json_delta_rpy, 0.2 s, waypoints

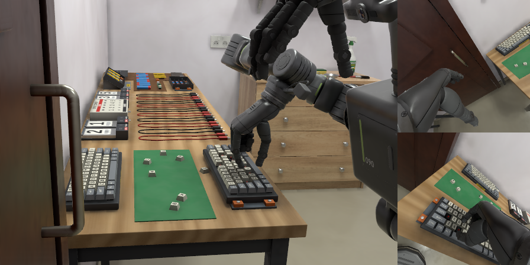R 410 -46 62, -10 1 -100, 99 -5 -10, 13, tips 16 28 125, 15 68 127, 6 44 74, -10 40 66, -21 39 60. L 463 300 319, 0 0 -100, -100 0 0, 96, tips 15 12 123, 21 -106 124, 4 -106 125, -13 -107 122, -28 -104 102. Base. Camera 678 793 387, -17 -94 -29, -99 16 4

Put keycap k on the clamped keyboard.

{"right": {"position": {"x": -1.0, "y": -0.4, "z": 5.5}, "rotation": {"roll": 0.0, "pitch": 0.1, "yaw": 0.0}, "grip": 0.12, "thumb": {"thumb_x": -0.2, "thumb_y": -0.6, "thumb_z": -0.5}, "index": {"index_x": 0.0, "index_y": -2.1, "index_z": -1.0}, "middle": {"middle_x": -0.1, "middle_y": 0.1, "middle_z": 0.0}, "ring": {"ring_x": 0.0, "ring_y": 0.5, "ring_z": -0.3}, "little": {"little_x": 0.2, "little_y": -0.1, "little_z": 0.1}}, "left": {"position": {"x": -1.5, "y": -0.5, "z": 0.7}, "rotation": {"roll": 0.1, "pitch": -0.1, "yaw": 0.0}}, "base": {"forward": -0.1, "left": 0.1, "turn_left": 0.0}}
